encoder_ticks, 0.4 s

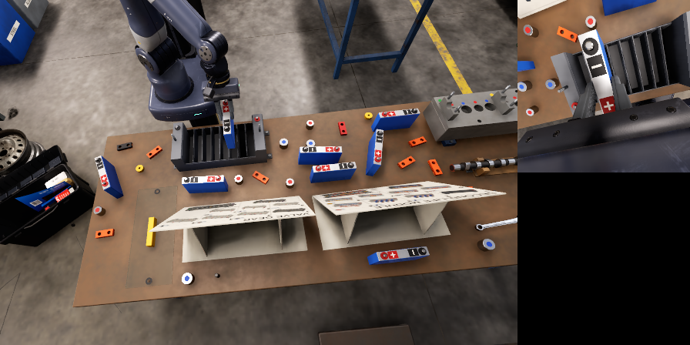R joints -50 11 116 -18 44 63, 309 224 1054, 28 0 -96, -1 -100 0, 26. Torso joints 578. Base. Camera 884 325 1756, -44 -2 -90, 9 99 -7
1475,2177,3368,1838,2545,2766,26,578,0,0,2048

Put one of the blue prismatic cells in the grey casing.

1479,2209,3385,1819,2498,2787,0,578,0,0,2048
